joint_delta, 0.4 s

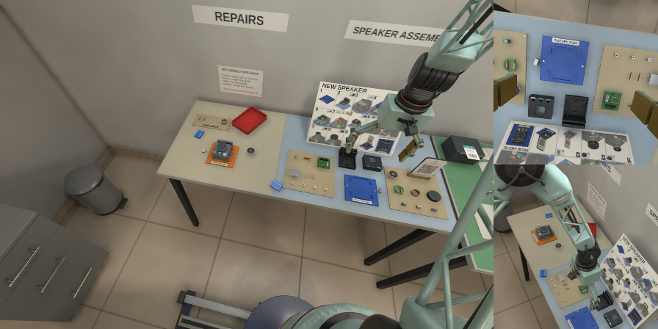R joints 10 39 120 0 21 -10, 674 -116 226, 0 0 -100, 0 100 0, 176. Torso joints 282. Base. Camera 51 227 901, 57 13 -81, 23 -97 0

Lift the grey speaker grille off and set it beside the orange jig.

R498500501497500505500 B500512500
